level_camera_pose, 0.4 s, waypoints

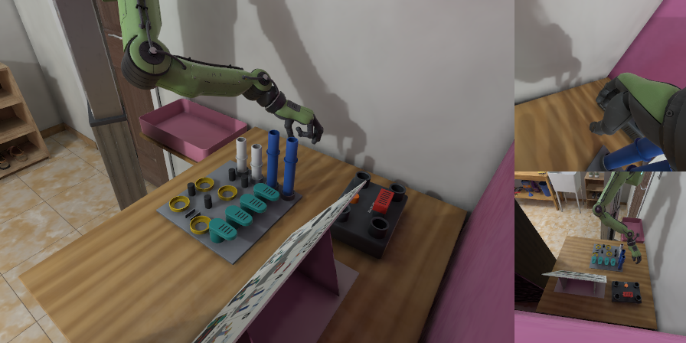R 141 514 825, 21 98 3, 96 -20 -19, 44, tips 15 18 124, 24 76 126, 6 76 125, -10 40 66. Base. Camera 662, 0 61 79, 100 0 0
R535629456521598503596480481044t500500500i500500500m500500500r500500500 B500500500

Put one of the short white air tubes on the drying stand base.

R524625464523596515593474525044r500500499
